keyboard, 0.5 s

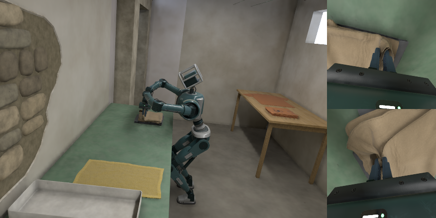R -93 779 2287, -4 100 -5, 100 3 -6, 7. L -107 781 2144, -3 100 5, -100 -3 5, 11. Base. Camera 866, 3 31 95, 100 -10 0

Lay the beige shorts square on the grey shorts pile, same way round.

R> a15 f25 l1 x3 L> a14 f25 w1 l1 x5
